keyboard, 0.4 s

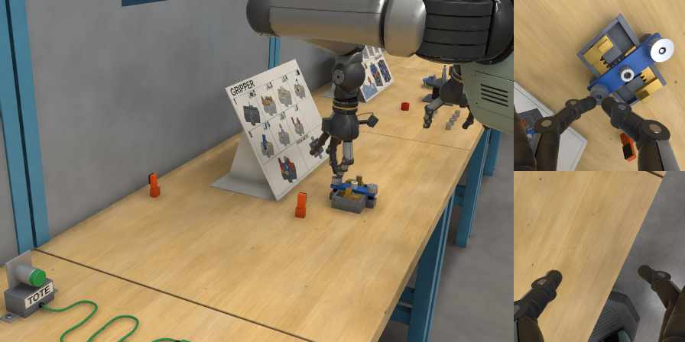R 535 475 1574, -1 92 39, 100 0 3, 89, tips 0 -54 146, 23 103 129, 0 53 147, -23 102 129. L 218 539 1372, -2 100 0, 34 0 -94, 5, tips 0 12 145, 23 -101 130, 0 -11 147, -23 -101 130. Base. Camera 619, 1 37 93, 100 -4 0

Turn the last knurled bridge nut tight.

L> f7 x1
